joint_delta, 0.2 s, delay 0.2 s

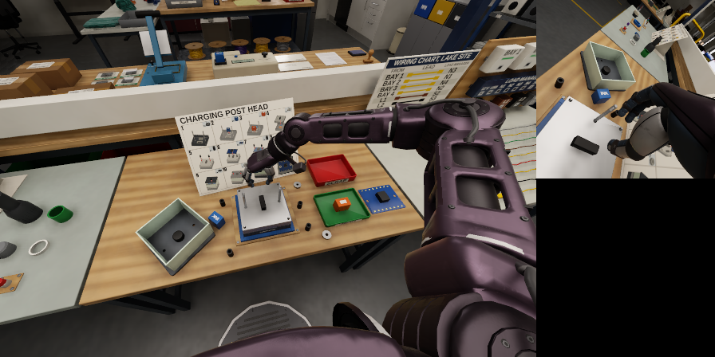R joints 94 46 -110 104 109 -40 -35, 467 -71 192, 1 1 -100, 17 99 1, 33, tips 13 17 104, 20 62 106, 6 62 105, -8 33 55, -18 32 50. Torso joints 729. Base. Head -13 52. Camera 124 -20 644, 61 -13 -78, -22 -98 0

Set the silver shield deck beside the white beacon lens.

R413471501417564491300500t500500500r500500500l500500499 T497 B500500500
